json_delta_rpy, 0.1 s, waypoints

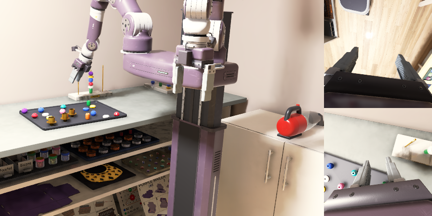R 61 -679 134, 19 -45 -87, -92 -39 0, 39. L 324 364 309, 0 0 -100, 0 100 0, 94. Base. Camera 1077 1025 534, -67 -69 -26, -72 69 5

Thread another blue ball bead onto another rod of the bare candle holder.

{"right": {"position": {"x": 69.1, "y": 21.1, "z": -27.2}, "rotation": {"roll": 1.0, "pitch": 0.2, "yaw": 6.8}}, "left": {"position": {"x": -0.4, "y": -0.7, "z": 0.1}, "rotation": {"roll": -0.1, "pitch": 0.0, "yaw": 0.0}}, "base": {"forward": -0.2, "left": 0.0, "turn_left": 0.0}}
